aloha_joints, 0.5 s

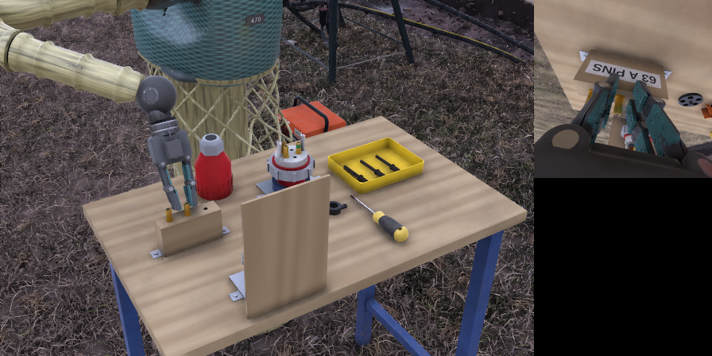R joints 122 84 44 127 -123 -59 -118, 633 -467 99, 50 -7 -86, 16 99 1, 23. Torso joints 729. Base. Camera 1724 -943 913, -71 45 -54, 55 84 -2
[2.125, 1.474, 0.765, 2.218, -2.150, -1.030, -2.066, 0.20, 0.729, 0.000, 0.000, 0.000]

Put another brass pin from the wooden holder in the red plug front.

[2.127, 1.475, 0.765, 2.217, -2.148, -1.030, -2.069, 0.06, 0.729, 0.000, 0.000, 0.000]
